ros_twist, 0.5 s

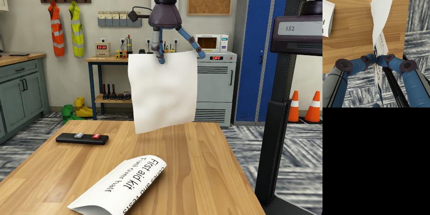R 655 -224 1180, -11 -14 -98, -97 -19 14, 69, tips 0 -9 147, 5 6 145, -96 55 128. Camera 1148 289 1260, -65 -69 -31, -73 68 1

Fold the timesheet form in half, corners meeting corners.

twist: {linear: {x: -0.039, y: -0.035, z: 0.008}, angular: {x: 0.47, y: -0.47, z: -0.01}}
gripper: {position: 0.054}
thumb: {thumb_x: 0.000, thumb_y: 0.000, thumb_z: 0.000}
index: {index_x: 0.000, index_y: 0.000, index_z: 0.000}
middle: {middle_x: 0.000, middle_y: 0.000, middle_z: 0.000}
